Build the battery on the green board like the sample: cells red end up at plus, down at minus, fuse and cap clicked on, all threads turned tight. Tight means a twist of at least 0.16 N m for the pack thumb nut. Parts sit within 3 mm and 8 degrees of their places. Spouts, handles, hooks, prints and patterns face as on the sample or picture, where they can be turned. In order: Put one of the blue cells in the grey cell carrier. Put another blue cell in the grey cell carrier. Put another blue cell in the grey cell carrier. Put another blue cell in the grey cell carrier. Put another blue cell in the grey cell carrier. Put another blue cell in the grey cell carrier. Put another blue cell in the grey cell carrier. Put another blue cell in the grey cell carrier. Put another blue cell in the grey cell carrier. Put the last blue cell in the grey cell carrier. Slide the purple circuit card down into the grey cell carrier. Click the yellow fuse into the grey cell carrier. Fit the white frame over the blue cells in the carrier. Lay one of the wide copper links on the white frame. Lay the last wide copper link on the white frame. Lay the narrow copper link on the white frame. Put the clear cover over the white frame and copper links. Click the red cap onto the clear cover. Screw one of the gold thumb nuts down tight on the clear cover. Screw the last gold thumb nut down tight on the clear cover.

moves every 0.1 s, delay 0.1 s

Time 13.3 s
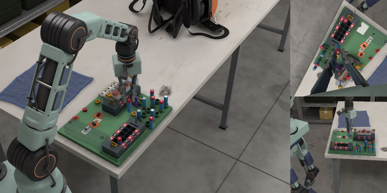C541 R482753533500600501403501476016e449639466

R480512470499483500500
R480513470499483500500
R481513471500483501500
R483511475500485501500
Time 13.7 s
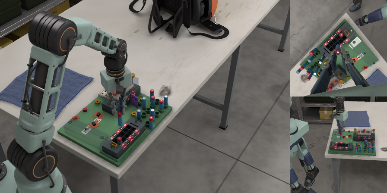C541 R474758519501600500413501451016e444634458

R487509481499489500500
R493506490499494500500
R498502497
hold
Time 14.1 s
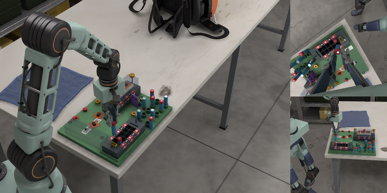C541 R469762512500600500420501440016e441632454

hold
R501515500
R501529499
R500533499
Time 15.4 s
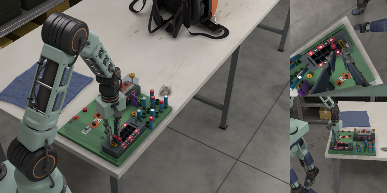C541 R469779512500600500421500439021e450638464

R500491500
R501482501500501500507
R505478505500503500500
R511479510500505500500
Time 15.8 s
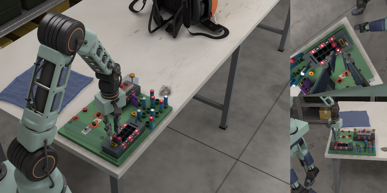C541 R469774513500600500420500440023e448637462

R520481520500509500500
R528483528500513500500
R532485533500515500500
R533488534500516500500
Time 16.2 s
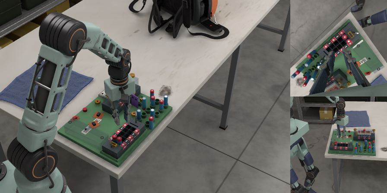C541 R479766522500600500412500453028e449637462

R533493533500516500500
R532497533500515500500
R532503533501515499500
R532508532501515499500
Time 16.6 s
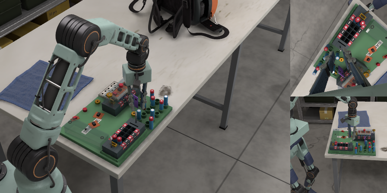C541 R493763537499600499403499475028e457645472

R530514530501514499500
R525520526501511499500
R516522517501507499500
R508520508501504499500
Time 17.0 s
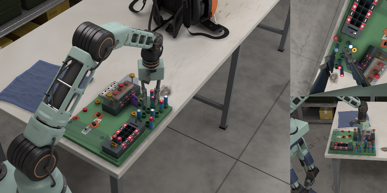C541 R506770549500600499400500494028e464657483

R502511503
hold
R500500500
hold
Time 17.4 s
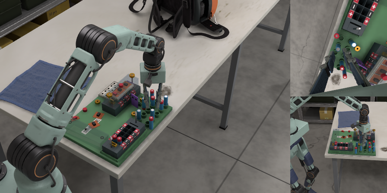C541 R507774550500600500400500496028e466660486

hold
R500505500
R499510500
R499514499
R500514499
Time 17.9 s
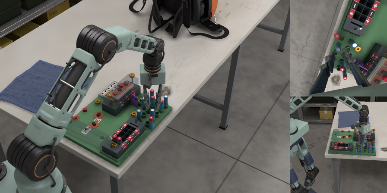C541 R507776550500600500400500496028e467661486

R500510500
hold
R500500500
R500499500500500500485
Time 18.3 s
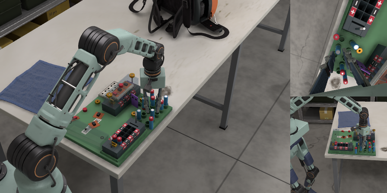C541 R507780550500600500400500496028e467663487

hold
R500500500
hold
hold
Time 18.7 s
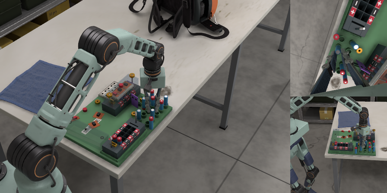C541 R507780550500600500400500496017e467663487

hold
R500500500500500501495
hold
R500500500500500500500
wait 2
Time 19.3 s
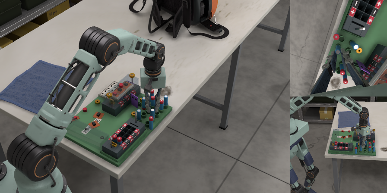C541 R507780550500600500400500496016e468663487

hold
hold
R500488500
R500474499
R499462497500501500500
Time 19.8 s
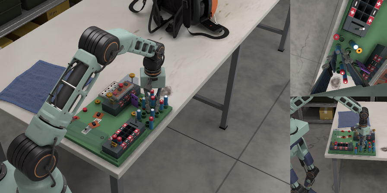C541 R507778550500600500400500496016e467662487

R497459493500503500500
R491463482500508500500
R485472469499513500500
R479484461499516500500
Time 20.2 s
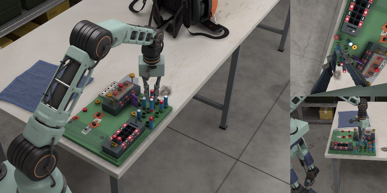C541 R505762546500600501400500502016e462653480

R475494460500518501500
R472501461500519501500
R470503462499519501500
R467505464499518501500
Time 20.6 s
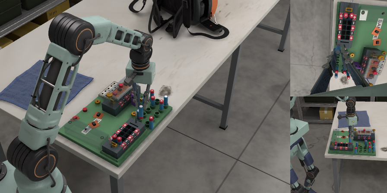C541 R494758529501600501404500528016e452641468

R467506468499517500500
R474506476499513500500
R484505486499508501500
R493504494500504501500
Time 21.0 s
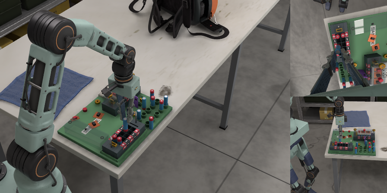C541 R481761515501600501414501551016e442634460

hold
hold
hold
R501514500499500500500
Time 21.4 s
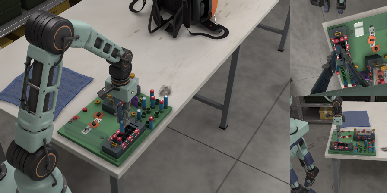C541 R479762514500600501416500554016e442634459

R501528500
R501533500
R500529500
R499523500e506508514
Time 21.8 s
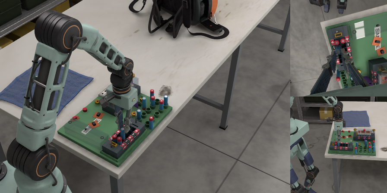C541 R479773514500600499416500554016e446637465

R499517500501500500510e503506511
R500509500501500500504
hold
hold
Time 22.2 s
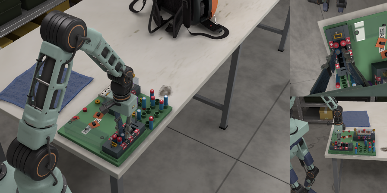C541 R479779514500600500416500554021e448640469

R500500500
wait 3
R500489500
R500478501500500500507
R503472507
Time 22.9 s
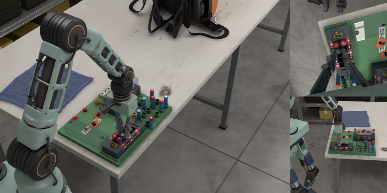C541 R479777514500600500416500554021e447639468

R507472516
R513475530499500500500
R518480543
R520487549
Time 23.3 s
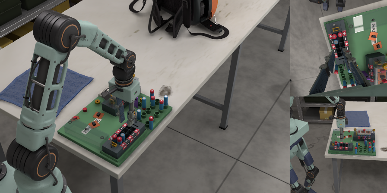C541 R482765521500600500416500554028e445638466

R520494548
R518510544
R516526538
R511531526
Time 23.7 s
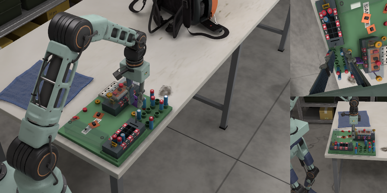C541 R491763541500600499416500554028e452647479

R505526512
R501515503
hold
hold
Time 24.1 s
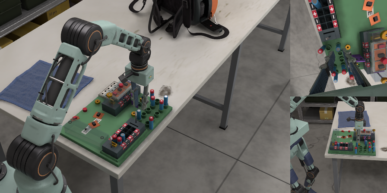C541 R494774549500600499416500554028e456655487

hold
R500505500
R500511500
R500515500
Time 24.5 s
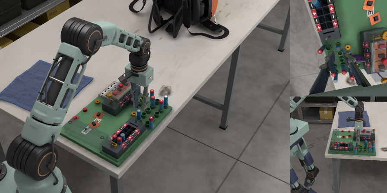C541 R494775549500600500416500554028e456655487

R501514500
R500509500
R500503500
hold
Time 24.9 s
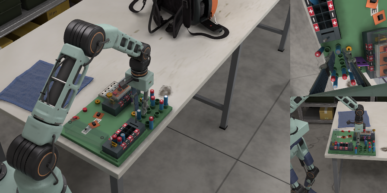C541 R494780549500600500416500554028e458658489

R500500500500500500485
hold
hold
hold
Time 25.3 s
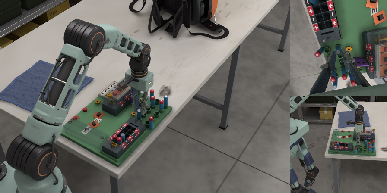C541 R494780549500600500416500554017e458658489

hold
hold
R500500500500500500495
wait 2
R500489500
R500479500
R499473499500499500500
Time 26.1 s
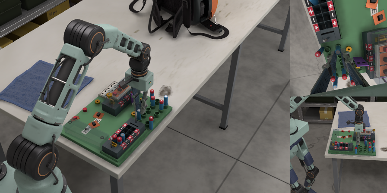C541 R494779549500600500416500554016e457657488

R496473497500497500500
R490477491500492500500
R484481485500488500500
R480486480500485500500
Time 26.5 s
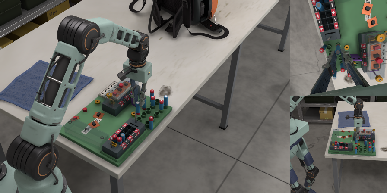C541 R492768547500600500413500549016e454651483

R479491478499482501500
R480494476499482501500
R482495475499482500500
R483496474500482500500
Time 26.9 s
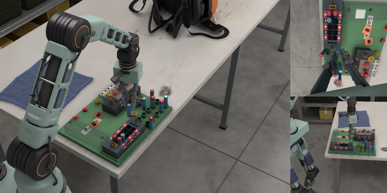C541 R483763538500600500403500525016e449643474

R484497473499482501500
R487498472499482501500
R488499472499482500500
R491500475500485500500
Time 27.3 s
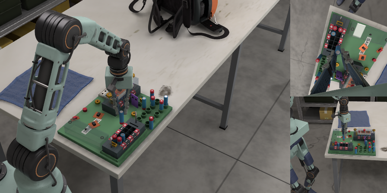C541 R476762526500600500400500498016e445637464

R493501481500489501500
R497501490499494501500
hold
R500500500
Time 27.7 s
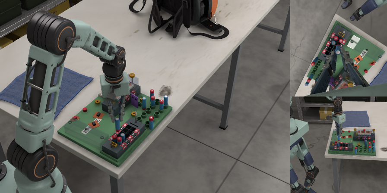C541 R473762517500600501402500480016e443634458

hold
R500502500
R500515500
R500528500
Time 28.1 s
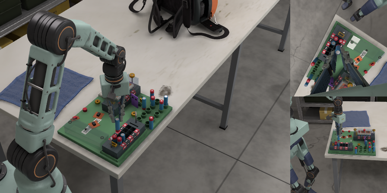C541 R473762517500600500402500480016e443634459

R500532500
R500529500
R500523500
R500517500500500500510
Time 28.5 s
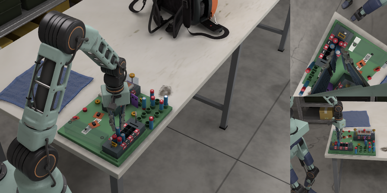C541 R473775517500600500402500481017e448638466

R500509500500500500504
R500503500
hold
hold
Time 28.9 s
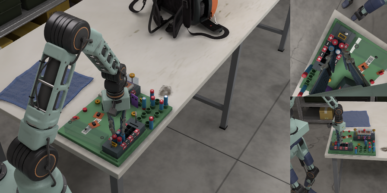C541 R473779517500600500402500481021e450640469

hold
R500490500
R500479501500500500507
R503473506501502499500
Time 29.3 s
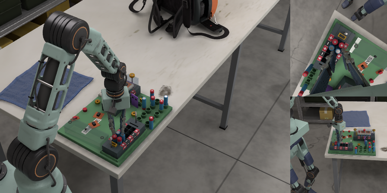C541 R473777517500600500402500481021e450640468

R508474514500504500500
R515476527500508500500
R521480538500512500500
R523488543500514500500
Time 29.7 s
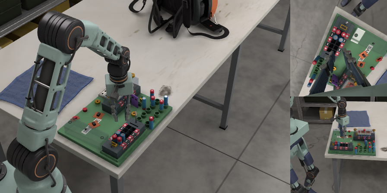C541 R478765526500600501401500490028e448638465

R523496544500514500500
R523503544500514500500
R523507543500514500500
R523510543501514499500
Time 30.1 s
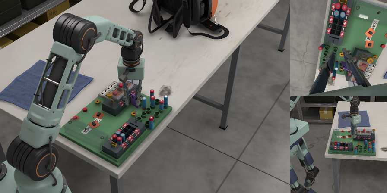C541 R488764545499600499401499511028e454646477

R524511543501513499500
R523511544501513499500
R524511544501514499500
R523511544501514499500
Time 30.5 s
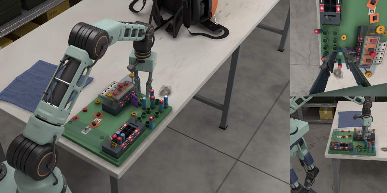C541 R499769564500600499405500531028e460662492

R522511542501513499500
R517511532501510499500
R510509520502506499500
R505503509
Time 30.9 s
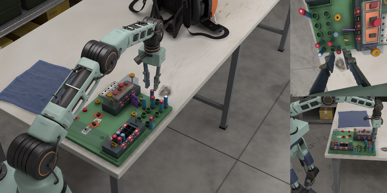C541 R507774579500600499412500547028e464685504

R503500503
hold
R500500500500500500500
hold
hold
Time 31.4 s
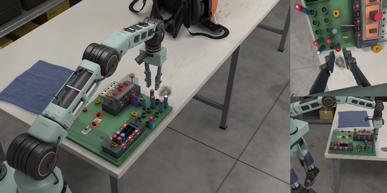C541 R508774581500600500412500548028e465689505

R500505501
R501510501
R501515500
R500514500
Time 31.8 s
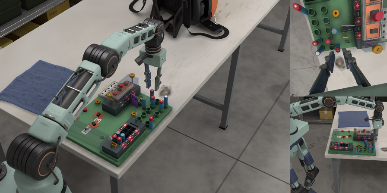C541 R508776581500600500412500548028e465690506

R500509500
hold
R500500500
R500500500500500500485
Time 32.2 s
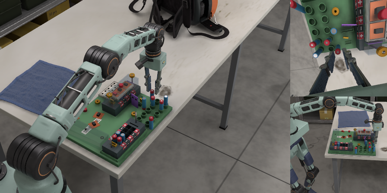C541 R508780581500600500412500548028e466692506

R500500500
hold
hold
hold
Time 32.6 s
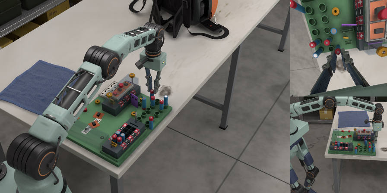C541 R508780581500600500412500548017e466692506

hold
R500487500500500500495
R500474500
R498466498
R494466494
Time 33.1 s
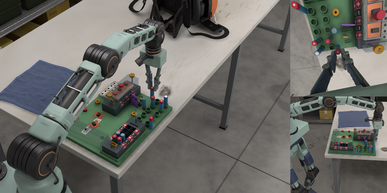C541 R508775581500600500412500548016e465689506

R486468483
R478473472500501500500
R474482464500502500500
R474491459
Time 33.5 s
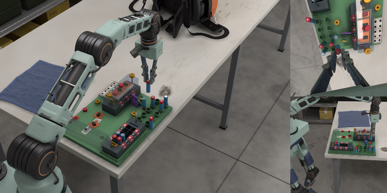C541 R502761574501600501413500549016e461671499

R475498456499501501500
R477500455499501501500
R480502454499502501500
R483503454
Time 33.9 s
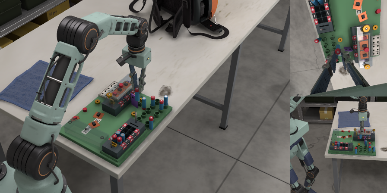C541 R491759556501600501414500550016e453652485

R486504453499501501500
R488503453499501501500
R491503451499502500500
R493503452
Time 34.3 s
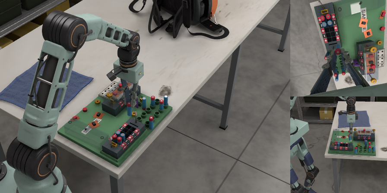C541 R484761535500600501415500552016e447641472

R495503464499501501500
R498503478
R500502490
hold
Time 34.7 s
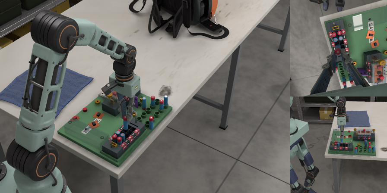C541 R482762519500600501416500554016e444636463

hold
hold
R500515500
R500529500
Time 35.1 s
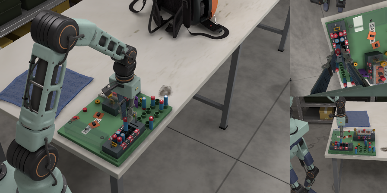C541 R482762518500600500416500554016e444636463

R501533500e507511519
R501528500e506510517
R499523500e507509513
R500518500500500499510e506507510
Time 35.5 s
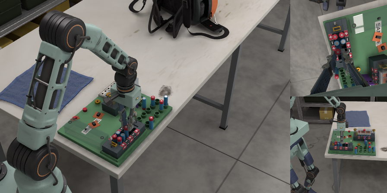C541 R482775518500600500416500554016e448640470

R500510500500500500504
R500502500500500500500
R500499500
hold
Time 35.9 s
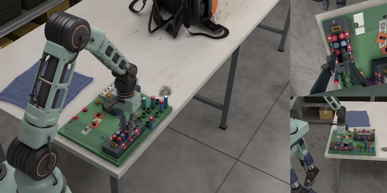C541 R482780518500600500416500554021e450642473

hold
hold
R500490500
R500479501500500500507
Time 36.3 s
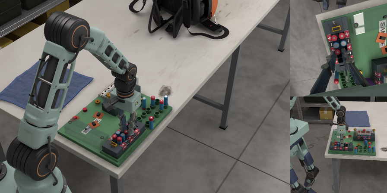C541 R482779518500600500416500554021e450642473

R503473505
R506473512
R513476525
R518481535
